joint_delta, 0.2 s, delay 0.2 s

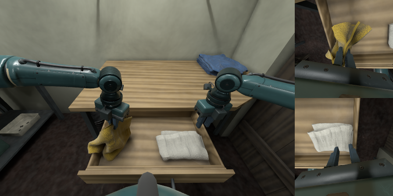R joints 87 58 -86 115 91 -90 46, 412 -230 813, 0 5 -100, 19 -98 -5, 29. L joints 108 34 -109 113 99 -85 55, 400 137 821, 0 15 -99, -36 -92 -13, 9. Torso joints 242. Base. Head 0 38. Camera 116 0 1182, 79 0 -62, 0 -100 0

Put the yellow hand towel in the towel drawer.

L479425490469488495587496
